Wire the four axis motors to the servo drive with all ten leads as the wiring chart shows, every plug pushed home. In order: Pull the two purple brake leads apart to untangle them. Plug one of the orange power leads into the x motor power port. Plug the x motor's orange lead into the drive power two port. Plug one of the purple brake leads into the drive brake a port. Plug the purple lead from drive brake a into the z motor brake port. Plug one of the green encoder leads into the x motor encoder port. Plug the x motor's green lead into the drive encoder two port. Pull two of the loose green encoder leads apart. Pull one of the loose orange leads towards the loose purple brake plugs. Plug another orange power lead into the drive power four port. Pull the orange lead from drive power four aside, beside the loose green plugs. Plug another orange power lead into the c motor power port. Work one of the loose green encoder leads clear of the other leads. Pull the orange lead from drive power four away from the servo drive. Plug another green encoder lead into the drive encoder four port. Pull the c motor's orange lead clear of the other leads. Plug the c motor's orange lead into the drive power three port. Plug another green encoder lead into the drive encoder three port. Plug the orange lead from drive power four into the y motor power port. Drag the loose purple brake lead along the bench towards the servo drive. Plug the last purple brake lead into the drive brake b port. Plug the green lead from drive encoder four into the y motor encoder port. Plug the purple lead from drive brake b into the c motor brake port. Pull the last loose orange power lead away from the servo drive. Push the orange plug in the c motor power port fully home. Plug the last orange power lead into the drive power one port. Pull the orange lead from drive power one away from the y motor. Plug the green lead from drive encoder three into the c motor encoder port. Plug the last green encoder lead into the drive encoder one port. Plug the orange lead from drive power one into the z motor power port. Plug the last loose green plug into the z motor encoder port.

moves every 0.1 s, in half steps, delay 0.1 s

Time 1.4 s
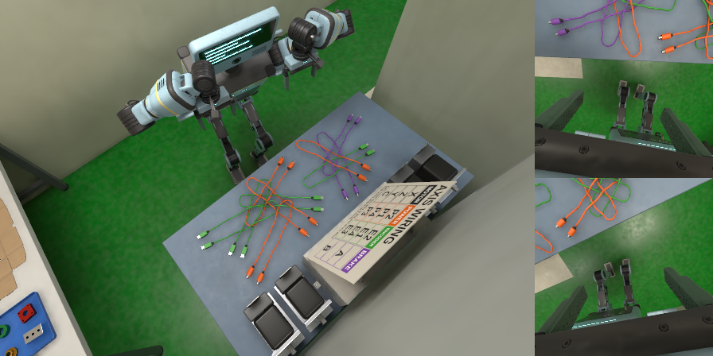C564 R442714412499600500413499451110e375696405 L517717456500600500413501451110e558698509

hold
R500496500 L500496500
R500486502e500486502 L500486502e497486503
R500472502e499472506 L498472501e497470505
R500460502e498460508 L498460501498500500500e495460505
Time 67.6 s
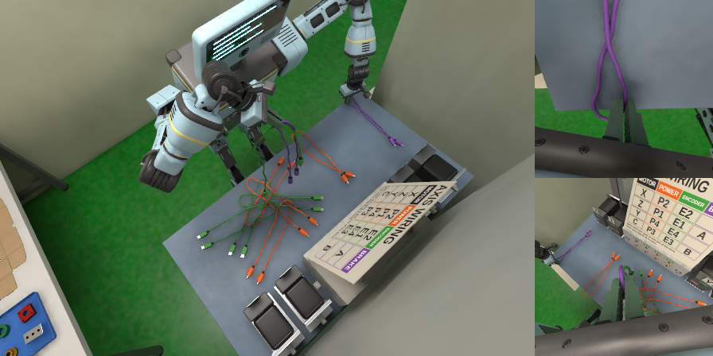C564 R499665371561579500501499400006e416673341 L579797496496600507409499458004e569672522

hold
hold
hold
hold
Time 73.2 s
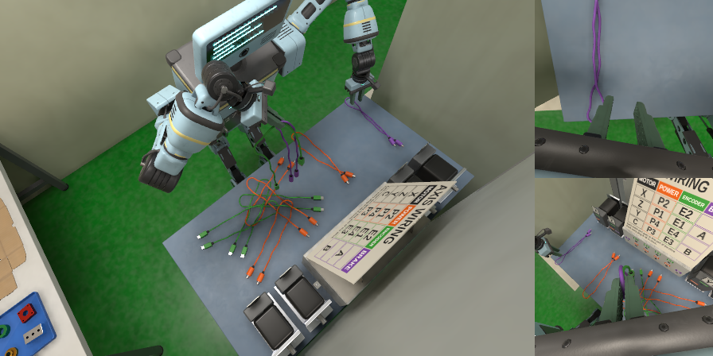C564 R499665371561579500501499400006e416674341 L582770473505599489409500458030e557658526

hold
hold
hold
hold
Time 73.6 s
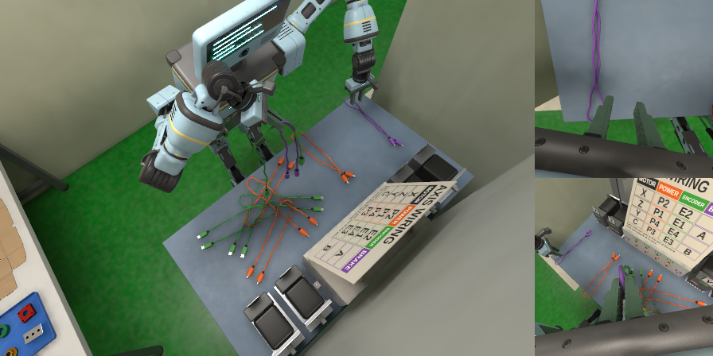C564 R499665371561579500501499400006e416674341 L582769473504599489409499458030e557658526

hold
hold
hold
hold
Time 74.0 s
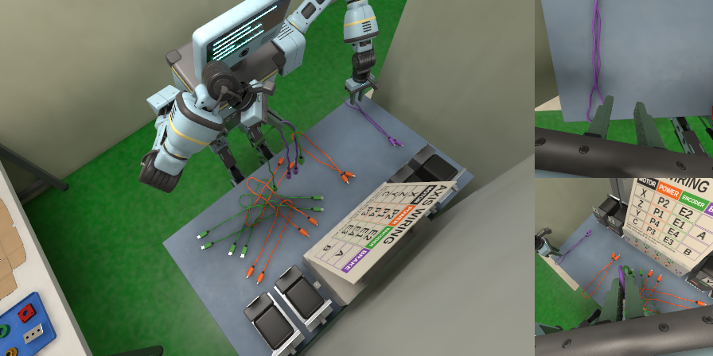C564 R499665371561579500501499400006e416673341 L582769473504599489409499458030e557658526

hold
hold
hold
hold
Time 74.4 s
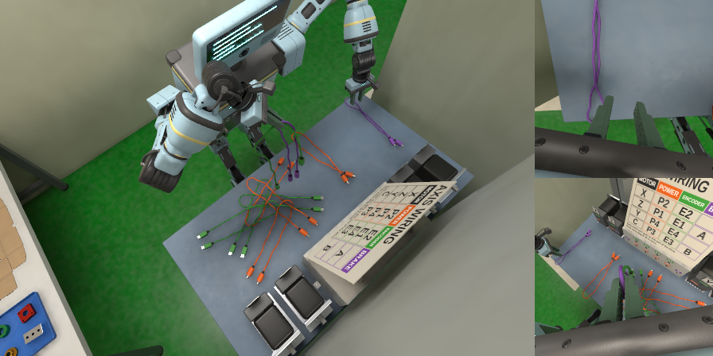C564 R499665371561579500501499400006e416673341 L582770473504599489409499458030e557658526

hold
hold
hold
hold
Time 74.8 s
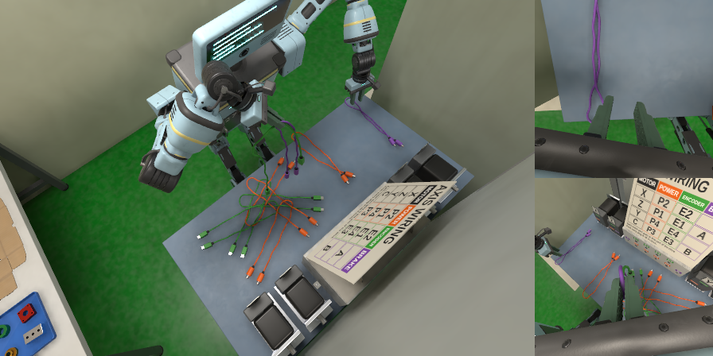C564 R499665371561579500501499400006e416673341 L582770473504599489409499458030e557658526

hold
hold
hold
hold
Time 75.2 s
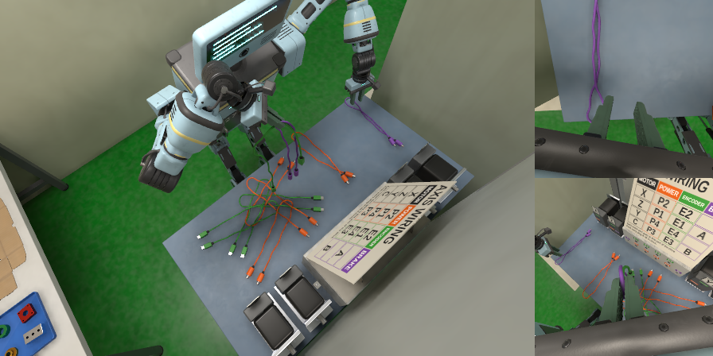C564 R499665371561579500501499400006e416673341 L582770473504599489409499458030e557658526

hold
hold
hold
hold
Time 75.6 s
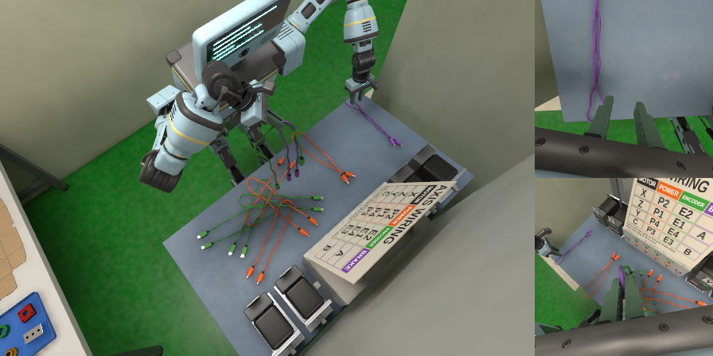C564 R499665371561579500501499400006e416673341 L582770473504599489409499458030e557658526

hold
L501500502498498500500
L501502506498494501500e500508516
L500502508498492501500e500516527
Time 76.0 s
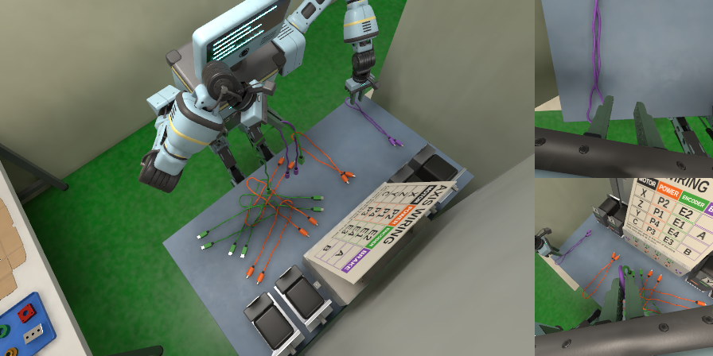C564 R499665370561579500501500400006e416673341 L582769473505599488410499457030e557659528

L500504510495490503500e498520533
L498506510495488503500e499524537
L498508510495486503500e500530543
L494510507493486504500e499538545
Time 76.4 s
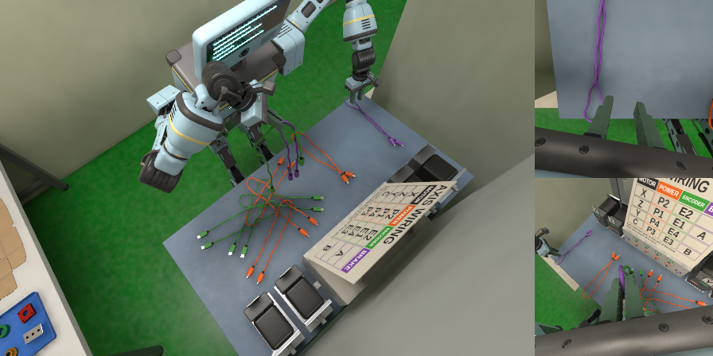C564 R499665371561579500501499400006e416673341 L582770475504599486414496449030e557664536

L493514504492486506500e499546545
L490516500492486506500e501552546
L487520495492486506500e504560542
L484520488492486506500e507566539
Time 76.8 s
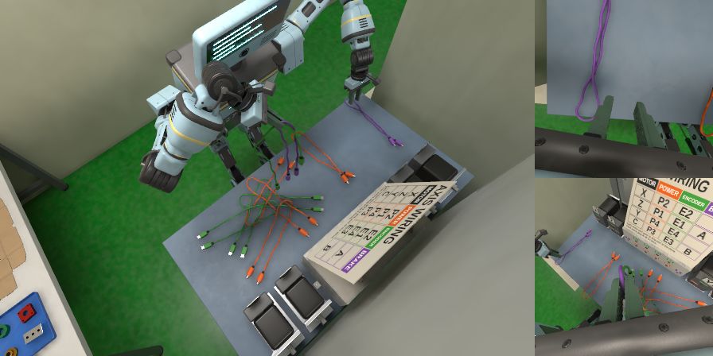C564 R499666371561579500501500400006e416674341 L580773476501598481419490442030e557672544

L482524479492486506500e511572531
L481522469490488506500e510576525
L479522460492490508500e515580516
L477520451492494506500e519580505
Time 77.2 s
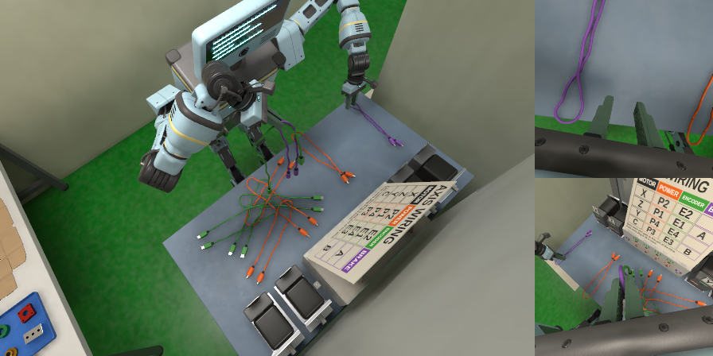C564 R499666370561579500501500400006e416674341 L576779470498596474427481434030e559692551

L477516443493496504500e524580494
L475512436493496502500e530576480
R500500500 L476506432494498501500e530568470
L480502431495502497500
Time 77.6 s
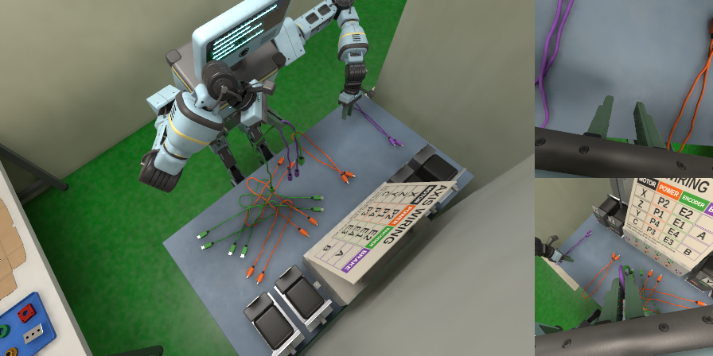C564 R499665371562579500501499400006e415673341 L571781457497595468430475433030e565709547

L485500437496506493500
L491488436495508488500e527534455
L491488438497508489500e529524449
L493482435498508485500e531520442
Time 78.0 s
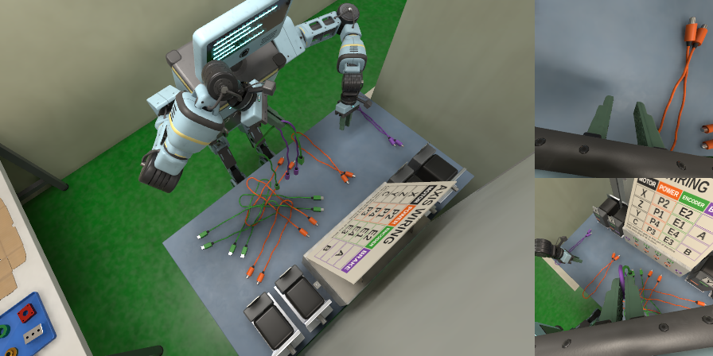C564 R499665371561579500501499400006e416673341 L568781444500594465426477437030e571718537

L494482439498508483500e527518441
L495478445498508483500e524510446
L496474450498508483500e521502448
L497474454498506483500e519498449
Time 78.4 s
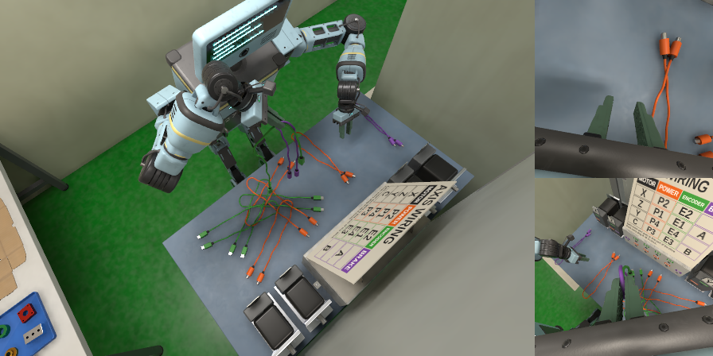C564 R499665371561579500501499400006e416673341 L567777432509593464420485441030e576720528

L498474458498504483500e515494454
L498476465498504485500e512492460
L499478469497504487500e510490467
L500482475499502489500e508492469
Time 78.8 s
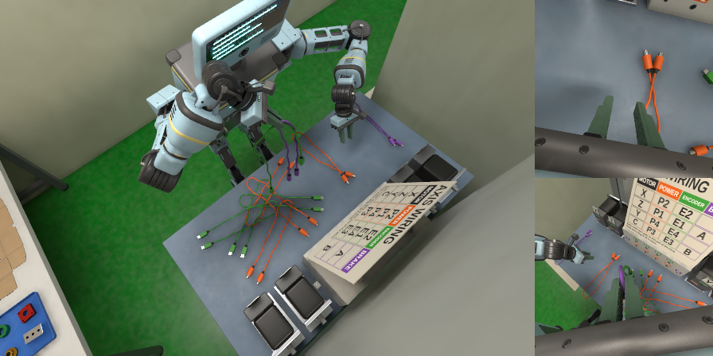C564 R499665371561579500501499400006e416673341 L566771423519590462417494445030e579719517

L501482480498502491500e506490477
L499488485499502494500e504492483
L499494494499500496500
hold
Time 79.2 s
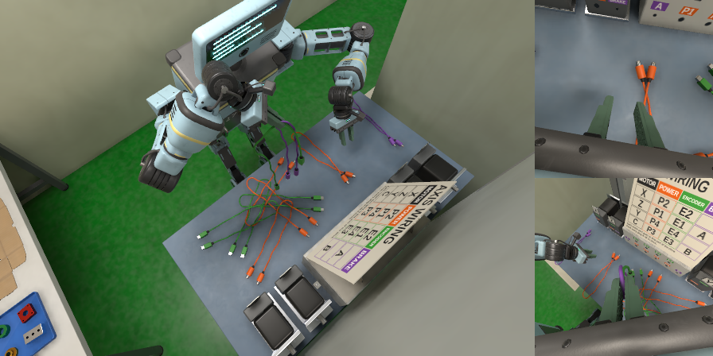C564 R499666371561579500501499400006e416673341 L566768418524589461416499446030e581717512

L500500500
hold
hold
hold
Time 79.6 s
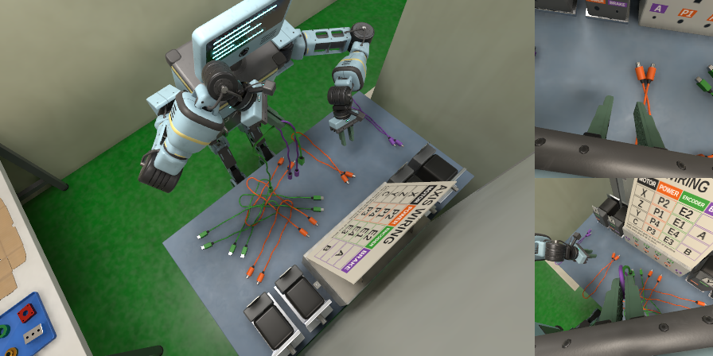C564 R499665371561579500501499400006e416673341 L566767418525588460416500446030e581717512

hold
hold
hold
hold
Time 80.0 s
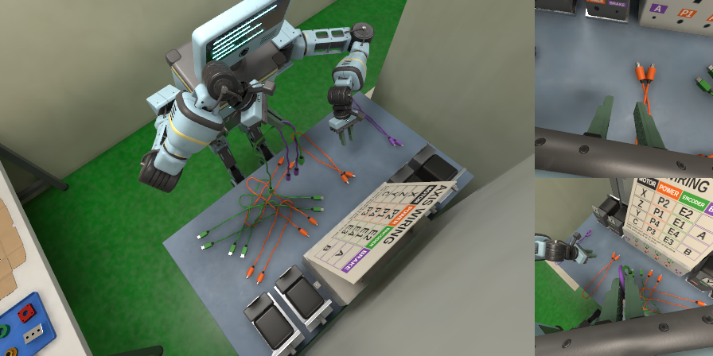C564 R499665371561579500501499400006e416673341 L566767418525588460416500446030e581717512

hold
hold
hold
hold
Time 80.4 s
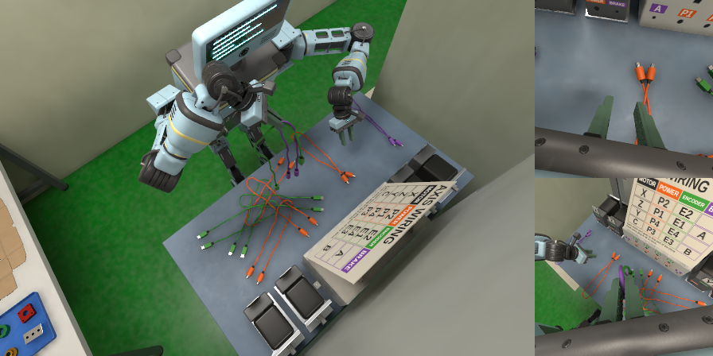C564 R499665371561579500501499400006e416673341 L566767418525588460416500446030e581717512

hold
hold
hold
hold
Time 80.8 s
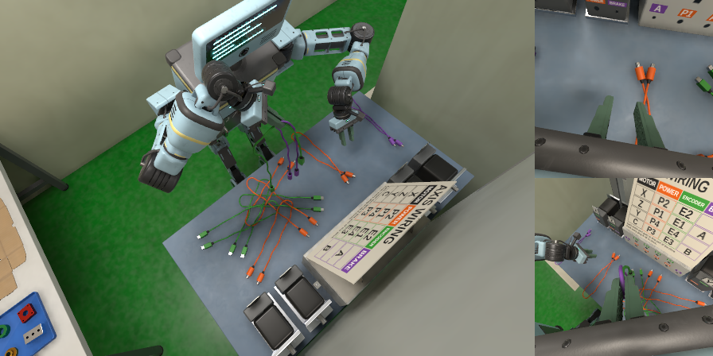C564 R499665371561579500501499400006e416673341 L566767418525588460416500446030e581717512

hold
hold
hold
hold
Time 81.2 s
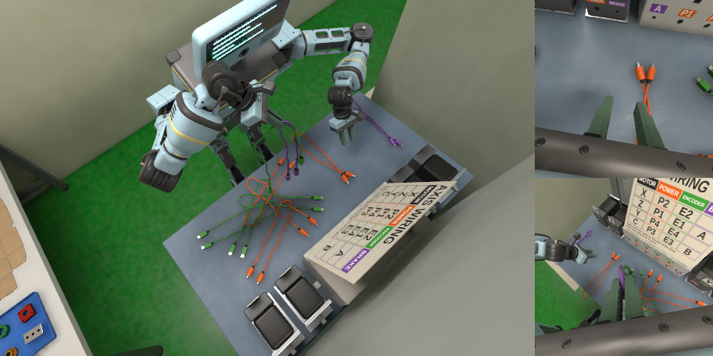C564 R499665371561579500501499400006e416673341 L566767418525588460416500446030e581717512

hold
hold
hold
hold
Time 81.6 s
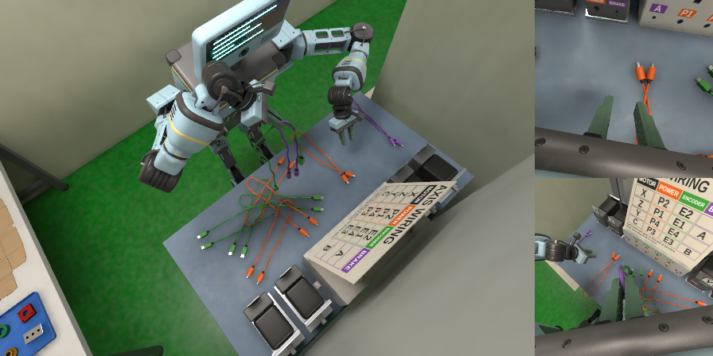C564 R499665371561579500501499400006e416673341 L566767418525588460416500446030e581717512

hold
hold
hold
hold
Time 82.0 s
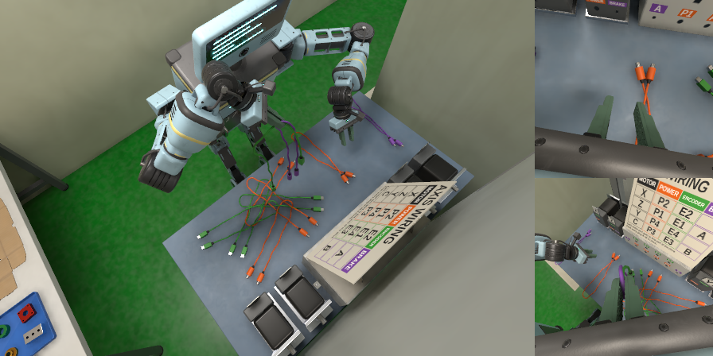C564 R499665371561579500501499400006e416673341 L566767418525588460416500446030e581717512

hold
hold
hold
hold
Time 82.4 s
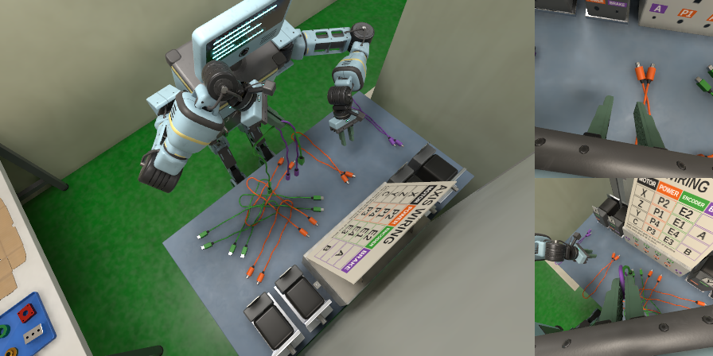C564 R499665371561579500501499400006e416673341 L566767418525588460416500446030e581717512

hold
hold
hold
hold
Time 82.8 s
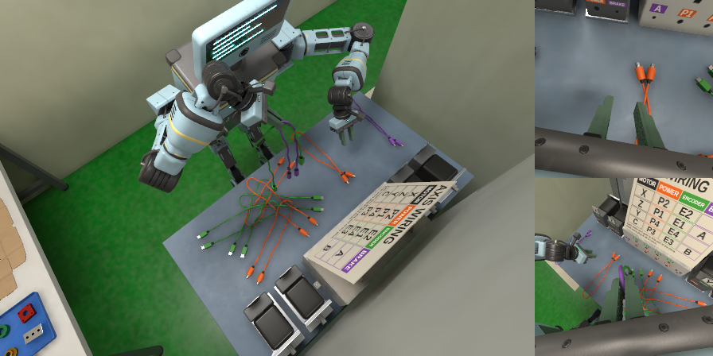C564 R499665371561579500501499400006e416673341 L566767418525588460416500446030e581717512

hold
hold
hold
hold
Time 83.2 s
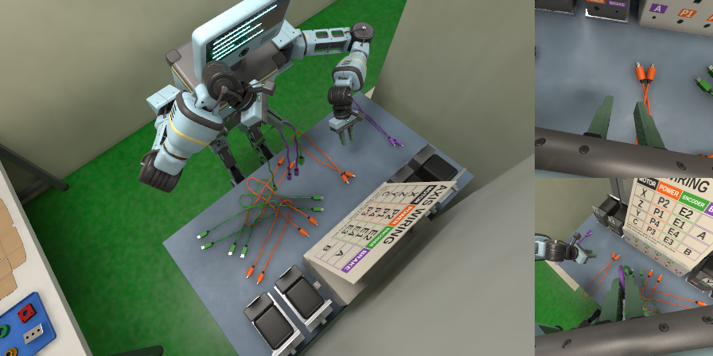C564 R499665371561579500501499400006e416673341 L566767418525588460416500446030e581717512

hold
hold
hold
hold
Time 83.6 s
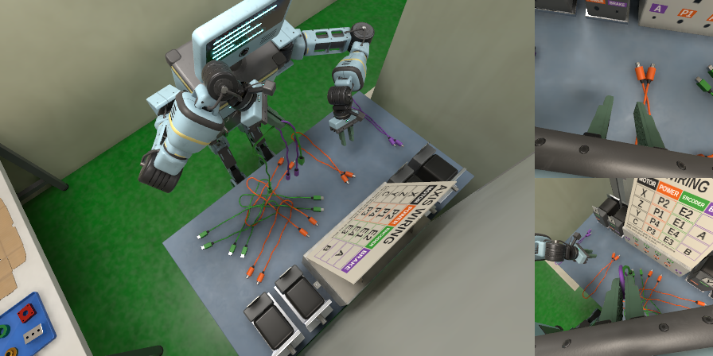C564 R499665371561579500501499400006e416673341 L566767418525588460416500446030e581717512

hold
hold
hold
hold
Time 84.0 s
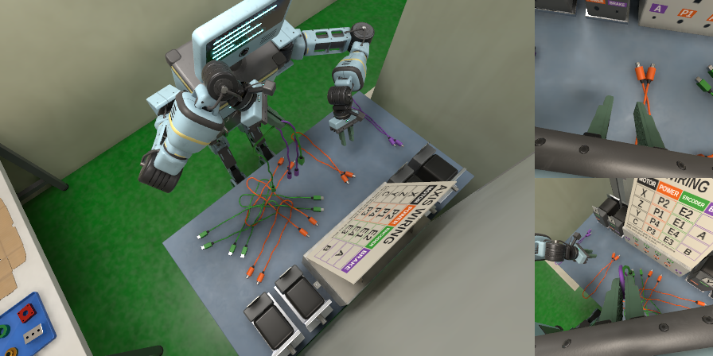C564 R499665371561579500501499400006e416673341 L566767418525588460416500446030e581717512

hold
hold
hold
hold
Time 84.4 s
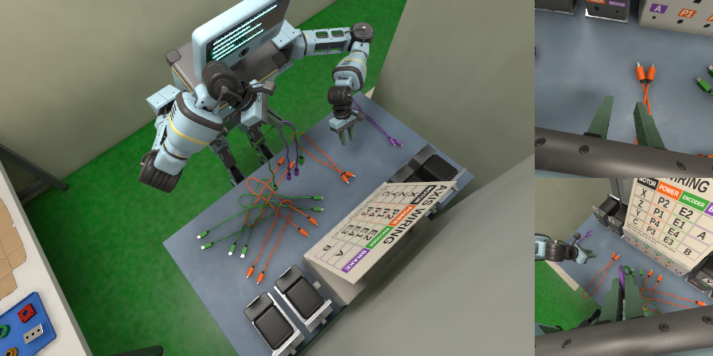C564 R499665371561579500501499400006e416673341 L566767418525588460416500446030e581717512

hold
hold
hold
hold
